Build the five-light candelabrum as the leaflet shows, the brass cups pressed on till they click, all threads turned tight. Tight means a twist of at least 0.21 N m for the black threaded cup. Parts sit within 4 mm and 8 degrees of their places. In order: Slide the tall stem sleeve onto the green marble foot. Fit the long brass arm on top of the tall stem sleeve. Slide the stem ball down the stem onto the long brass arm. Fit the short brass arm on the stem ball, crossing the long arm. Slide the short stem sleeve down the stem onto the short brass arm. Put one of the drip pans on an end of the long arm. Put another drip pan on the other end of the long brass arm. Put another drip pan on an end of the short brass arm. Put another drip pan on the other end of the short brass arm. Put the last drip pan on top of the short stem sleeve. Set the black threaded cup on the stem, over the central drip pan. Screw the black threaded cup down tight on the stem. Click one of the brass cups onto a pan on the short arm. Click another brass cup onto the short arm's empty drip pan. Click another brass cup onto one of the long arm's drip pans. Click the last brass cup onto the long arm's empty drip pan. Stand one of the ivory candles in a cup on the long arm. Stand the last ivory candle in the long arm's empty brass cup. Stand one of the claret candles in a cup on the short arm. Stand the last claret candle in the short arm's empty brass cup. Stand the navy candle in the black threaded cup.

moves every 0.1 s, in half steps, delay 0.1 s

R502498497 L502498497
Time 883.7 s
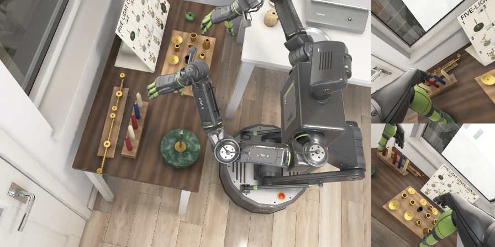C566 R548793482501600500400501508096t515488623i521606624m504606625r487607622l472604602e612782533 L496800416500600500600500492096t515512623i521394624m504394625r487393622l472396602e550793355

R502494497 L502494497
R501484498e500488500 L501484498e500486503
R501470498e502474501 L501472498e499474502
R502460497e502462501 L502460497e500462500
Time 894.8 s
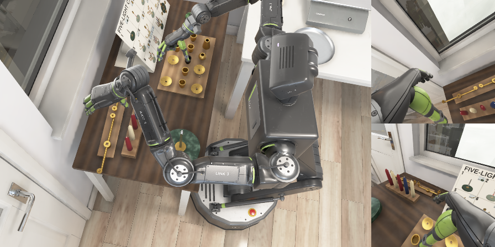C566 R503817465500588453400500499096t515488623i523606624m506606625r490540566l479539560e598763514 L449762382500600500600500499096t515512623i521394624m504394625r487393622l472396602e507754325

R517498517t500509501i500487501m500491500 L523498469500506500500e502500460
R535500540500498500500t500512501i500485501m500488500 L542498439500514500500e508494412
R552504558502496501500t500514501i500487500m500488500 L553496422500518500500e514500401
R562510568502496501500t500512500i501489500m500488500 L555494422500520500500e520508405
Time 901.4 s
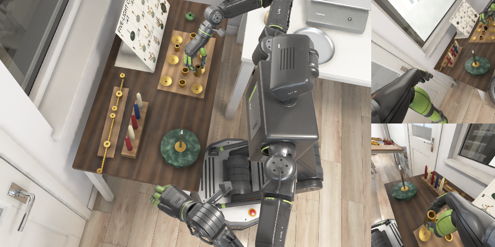C566 R527814451520589458409501458021t515528624i524563625m506566625r490543556l478542551e608764512 L505762302500600500576500435096t515512623i521394624m504394625r487393622l472396602e566763249

R476458405500486500500
R475456402500486500500
R475456402500488500500
R476460405497488500500
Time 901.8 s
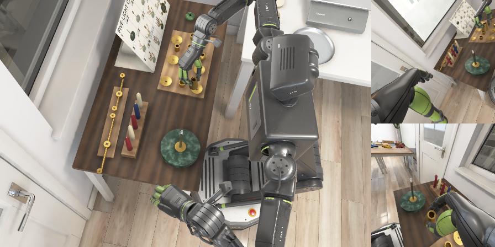C566 R521804427525589461415500447021t515528624i524563625m506566625r490543556l478542551e578760514 L505762302500600500576500435096t515512623i521394624m504394625r487393622l472396602e566763249

R477466403497486500500e377474471
R476472401500486500500t504524491e372468458 Le506496499
R475480399500486500500e374472445
R474486397499486502500e383476436
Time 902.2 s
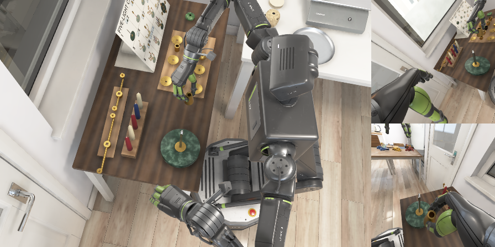C566 R517798408529589464420501439021t515528624i524563625m506566625r490543556l478542551e557756509 L505762302500600500576500435096t515512623i521394624m504394625r487393622l472396602e566762249

R474490397499486502500e391476425
R479490407499488502500
R484490424499490502500
R490492450499494502500
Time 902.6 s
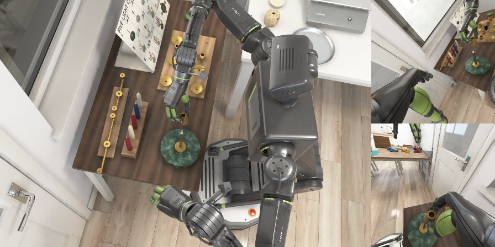C566 R511796384533589467428501430021t516528624i524563625m506565625r490543556l478542551e530750490 L505762301500600501576500435096t515512623i521394624m504394625r487393622l472396602e567762249

R497496480
hold
R501498506498500499500
hold
